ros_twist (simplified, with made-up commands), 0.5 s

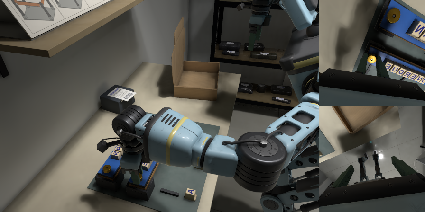R 348 -111 276, 0 0 -100, 0 -100 0, 110. L 499 588 85, 1 0 -100, 34 -94 0, 25. Base. Camera 173 972 694, 43 -69 -58, -87 -50 -4

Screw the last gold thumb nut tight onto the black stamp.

right_twist: {linear: {x: 0.000, y: 0.000, z: 0.000}, angular: {x: 0.00, y: 0.00, z: 0.00}}
right_gripper: {position: 0.110}
left_twist: {linear: {x: 0.000, y: 0.000, z: 0.008}, angular: {x: 0.00, y: 0.00, z: 0.00}}
left_gripper: {position: 0.036}
cmd_vel: {linear: {x: 0.000, y: 0.000}, angular: {z: 0.000}}
